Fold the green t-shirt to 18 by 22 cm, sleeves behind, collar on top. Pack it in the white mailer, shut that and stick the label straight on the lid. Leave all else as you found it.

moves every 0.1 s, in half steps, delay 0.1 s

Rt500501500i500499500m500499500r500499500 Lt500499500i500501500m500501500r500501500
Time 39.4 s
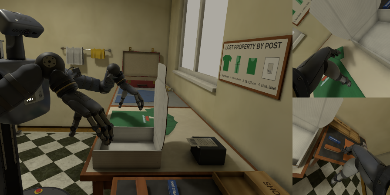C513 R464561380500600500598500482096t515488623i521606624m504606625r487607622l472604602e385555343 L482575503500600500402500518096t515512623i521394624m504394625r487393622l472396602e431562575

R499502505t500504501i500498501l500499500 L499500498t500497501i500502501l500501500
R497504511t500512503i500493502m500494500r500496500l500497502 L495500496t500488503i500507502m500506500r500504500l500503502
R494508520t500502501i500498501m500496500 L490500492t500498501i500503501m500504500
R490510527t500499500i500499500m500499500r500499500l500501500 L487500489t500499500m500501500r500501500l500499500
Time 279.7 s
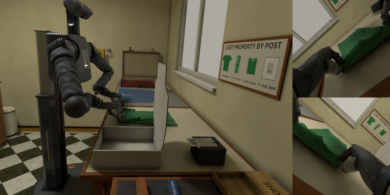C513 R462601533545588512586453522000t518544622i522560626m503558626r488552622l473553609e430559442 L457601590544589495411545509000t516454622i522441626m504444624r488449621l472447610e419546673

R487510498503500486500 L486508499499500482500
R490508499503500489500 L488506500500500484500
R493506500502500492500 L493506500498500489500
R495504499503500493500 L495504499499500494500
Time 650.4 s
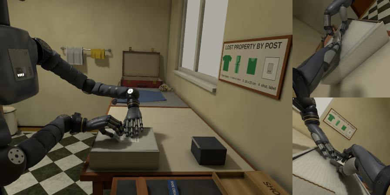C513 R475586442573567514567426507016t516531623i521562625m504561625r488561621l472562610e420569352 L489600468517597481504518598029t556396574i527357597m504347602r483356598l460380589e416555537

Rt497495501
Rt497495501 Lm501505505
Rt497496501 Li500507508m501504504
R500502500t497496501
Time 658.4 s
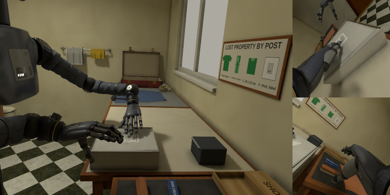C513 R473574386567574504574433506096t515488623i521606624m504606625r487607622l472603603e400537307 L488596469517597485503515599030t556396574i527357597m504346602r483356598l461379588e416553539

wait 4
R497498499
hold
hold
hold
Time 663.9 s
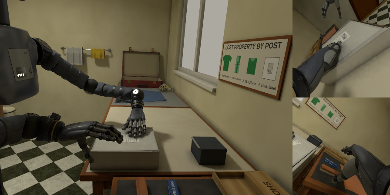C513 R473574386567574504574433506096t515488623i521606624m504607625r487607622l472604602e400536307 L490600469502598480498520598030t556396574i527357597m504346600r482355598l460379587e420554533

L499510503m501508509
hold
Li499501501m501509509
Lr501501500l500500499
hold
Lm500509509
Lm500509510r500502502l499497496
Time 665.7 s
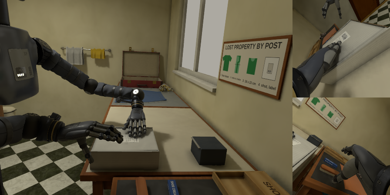C513 R473574386567574504574433506096t515488623i521606624m504607625r487607622l472604602e400536307 L490600469502598480498520598030t556396574i527357597m505346601r483355597l460379588e420554533

Lm500510510
hold
L498512504m500511511
L499514505i500500501
L499514505m500512511
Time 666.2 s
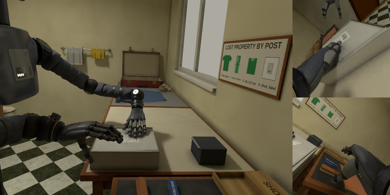C513 R473574386567574504574433506096t515488623i521606624m504607625r487607622l472604602e400536307 L490600469503598480498520598030t556396574i527356596m504346601r483355597l460379588e420554533

L499516505m500512512
Li500500499
Li500499499m500513513
L499516505i500501501
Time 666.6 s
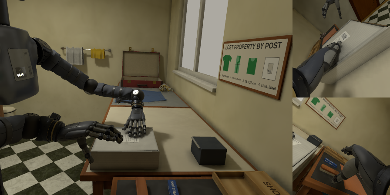C513 R473574386567574504574433506096t515488623i521606624m504607625r487607622l472604602e400536307 L490601469503598479498521598031t556396574i527356596m504345600r483355597l460379588e420555533

Lm500514514r499501501
hold
L499516505m500515514
Lm500515515r500501501
hold
Lm501516515
Li500502502
Lm501517516r500501502
L500518507
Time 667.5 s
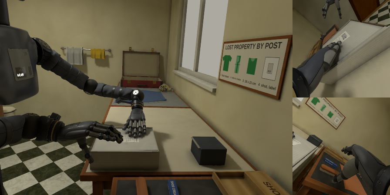C513 R473574386567574504574433506096t515488623i521606624m504607625r487607622l472604602e400536307 L490601469503598479498521598030t556396574i527356596m504345600r482355597l460379588e420555533

hold
Lr500504503
Lm500517516r500504504
Lr500502502
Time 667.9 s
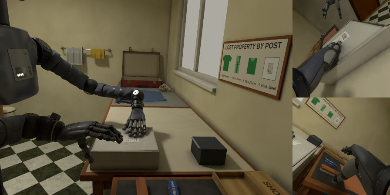C513 R473574386567574504574433506096t515488623i521606624m504607625r487607622l472604602e400536307 L490601469503598479498521598030t556396574i527356596m505346600r482355598l460379588e420555533

L497514507m500518517r500501500
L499512505i500501502
L499506505
L499500505r500499500
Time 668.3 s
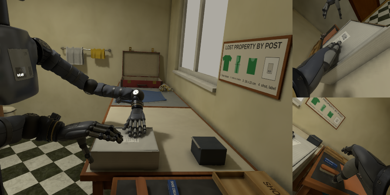C513 R473574386567574504574433506096t515488623i521606624m504607625r487607622l472604602e400536307 L490600468503598479498521598030t556396574i527357597m504347602r482356598l460379588e420555533

L498494504i499500500r500499500
L496488505i500499499r500499500
L491488505505500501500m500515512
L489494502i500499499m501512509
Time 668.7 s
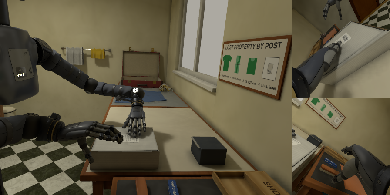C513 R473574386567574504574433506096t515488623i521606624m504607625r487607622l472604602e400536307 L490598468502598481498519598026t556396574i526357598m504353609r482355598l460379588e420554534

L485498502503500501500m501508506
L479502501m502505504
L477504500503498501500m502502502
L474504499m502501500
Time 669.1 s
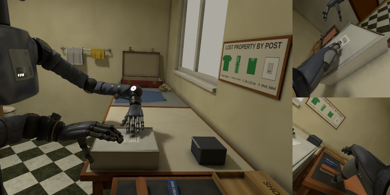C513 R473574386567574504574433506096t515488623i521606624m504607625r487607622l472604602e400536307 L487596469502598481498519598023t556396574i527356597m503360614r482355598l460379587e418554537

L470504497502500499500m502499499l501500500
L468502498m502498498l500500499
L471500499m502497498
L473500498500498500500m501496497l500500499
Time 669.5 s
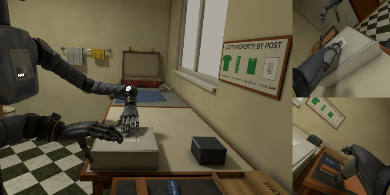C513 R473574386567574504574433506096t515488623i521606624m504607625r487607622l472604602e400536307 L481596468503598481497519598024t556396574i527356597m505357612r482355598l461380589e414555540

L475500497m499492492l499497496
L476500498m499492492
L481504500501500497500m499494494
L486510499
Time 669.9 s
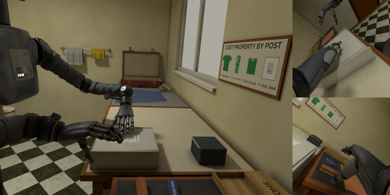C513 R473574386567574504574433506096t515488623i521606624m504607625r487607622l472604602e400536307 L475596468504598481496519598029t556396574i527356597m505349605r482355598l461380589e410555543

L490512499501500497500
L493508500
L496506500m500500499
hold
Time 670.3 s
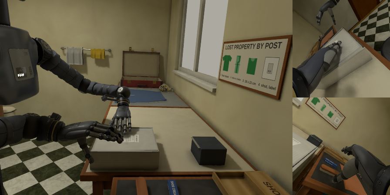C513 R473574386567574504574433506096t515488623i521606624m504607625r487607622l472604602e400536307 L473598468506598482496519598030t556396574i527356597m505347602r482355598l461380589e407556544

Lm500500499
hold
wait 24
L500506500
L500512500
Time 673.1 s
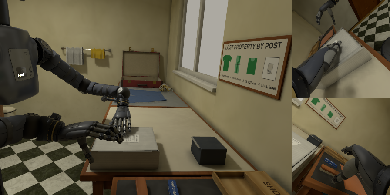C513 R473574386567574504574433506096t515488623i521606624m504607625r487607622l472604602e400536307 L473599468506598482496519598030t556396574i527356597m505347602r482355598l461380589e407556544

L500516500
L501514502m500501502
L498514501i500503503m499501502r500499499
L500514500i500503503r500499499
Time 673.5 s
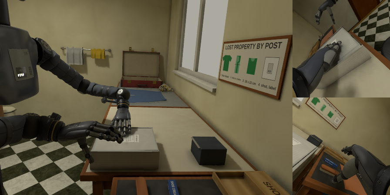C513 R473574386567574504574433506096t515488623i521606624m504607625r487607622l472604602e400536307 L473601468506598481496520598031t556396574i527355596m505344599r482354597l461380589e407557544

L500514500i500502502m500504505
Lr500501501
hold
L499512503i500503503m500506507r500501501
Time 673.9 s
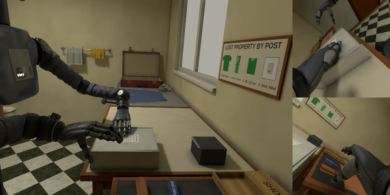C513 R473574386567574504574433506096t515488623i521606624m504607625r487607622l472604602e400536307 L473602468506598479496521598032t556396574i527354594m504343598r482353596l461380589e406558543

L499514503i500504504
Lm500507508r500502501
Lm499508509r500503502
L499514503i501503504m499508510r500504503
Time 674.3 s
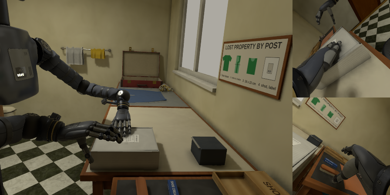C513 R473574386567574504574433506096t515488623i521606624m504607625r487607622l472604602e400536307 L473602468506597478496522598032t556396574i527355594m504343598r482353595l460380588e406558543

L499516503i501504504m500509510
Lr501504505
Li500504505m500508510r501504504
Li500504505m499511512r501504504
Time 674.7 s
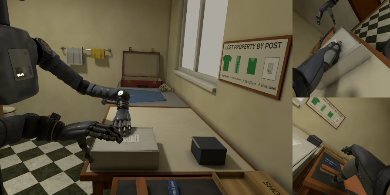C513 R473574386567574504574433506096t515488623i521606624m504607625r487607622l472604602e400536307 L473602468507597478496523597032t556396574i527355594m505344598r482355596l460380588e406558543

Lm499510511r500503503
Li500505506m499509510r500503504
Lm499510510r500503504
Li500505506m500510511r500504505
Li500505506m500511512
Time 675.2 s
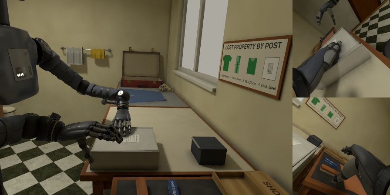C513 R473574386567574504574433506096t515488623i521606624m504607625r487607622l472604602e400536307 L473602467507597477497523597031t556396574i527356596m504345599r482356597l460379588e406558543

Li500506506m500512512
Li500506506
hold
L499518505i500505506m499513512
Lr501502503
hold
Lm500513513r501501502
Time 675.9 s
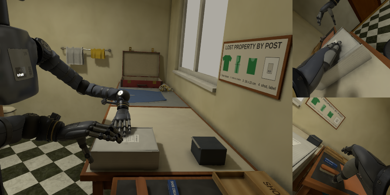C513 R473574386567574504574433506096t515488623i521606624m504607625r487607622l472604602e400536307 L473602467507597477497523597030t556396574i527357597m504346601r482356599l460379588e406558543

Lr500501501
Li500505505m500514513r500501501
Lm500513513r500500501
hold
hold
Lm500514514r501500500
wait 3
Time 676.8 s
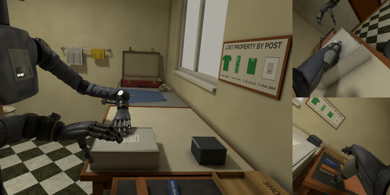C513 R473574386567574504574433506096t515488623i521606624m504607625r487607622l472604602e400536307 L473602467507597477496523597030t556396574i527357597m504346601r483355598l460379588e406558543

Lm500515514r499500500
Li500504505
hold
Lm500515514
Li500503504
hold
Li500504504m500516515
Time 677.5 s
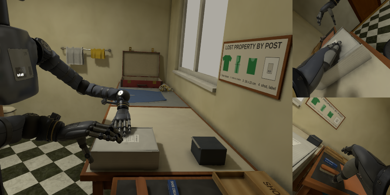C513 R473574386567574504574433506096t515488623i521606624m504607625r487607622l472604602e400536307 L473602467507597477497523597030t556396574i527356597m504346601r482355598l460379588e406558543

hold
hold
Li500504503
Li500504504
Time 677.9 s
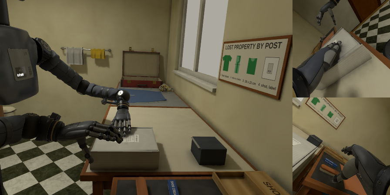C513 R473574386567574504574433506096t515488623i521606624m504607625r487607622l472604602e400536307 L473602467507597477497523597030t556396574i527357597m504346601r482355598l460379588e406558543

hold
Li500505505m500517515
Li500505504
Ll500500499
Li500504504m501517515
Li501502503l500500499
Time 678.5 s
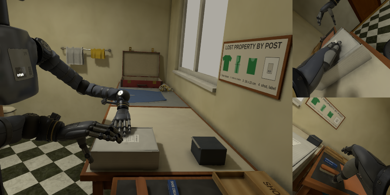C513 R473574386567574504574433506096t515488623i521606624m504607625r487607622l472604602e400536307 L473602467507597477497523597029t556396574i527358597m504346601r482355598l460379588e406558543

L499514505m501517516l499497496
L499506505
L499494505i500503504
L499482505
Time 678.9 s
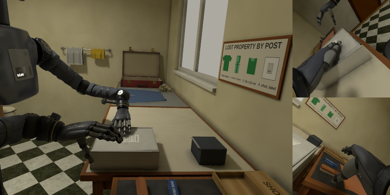C513 R473574386567574504574433506096t515488623i521606624m504607625r487607622l472604602e400536307 L473601467507597477496523597029t556396574i527358598m504347603r482355598l460380589e406558543

L499470510508498502500i500499500
R501500502 L500458512i500497497m500512510
L500452516504496502500m500507505
L498452520502496503500i500498497m500492494
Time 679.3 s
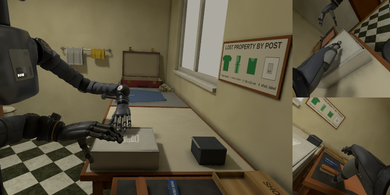C513 R473574386567574504574433506096t515488623i521606624m504607625r487607622l472604602e400536307 L473594469506598481495519598021t556396574i527358599m505362617r482355598l460380588e407555546

L497456525502494503500m500486489
L497462530501494502500i500497497m499488489
L497466534501494502500m500494494
L497470537501492502500m500497496
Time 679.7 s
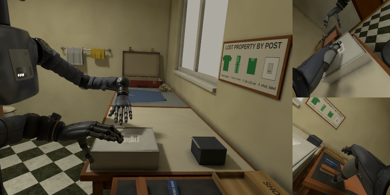C513 R473574386567574504574433506096t515488623i521606624m504607625r487607622l472604602e400536307 L472584475505598482490518598027t556396574i527357598m504351607r482355598l460380588e405549551

L497470542501490502500i500499498m500496496
L495474545500490504500i500500499l500498497
L497476549500490504500i500501500
L497480549501488502500
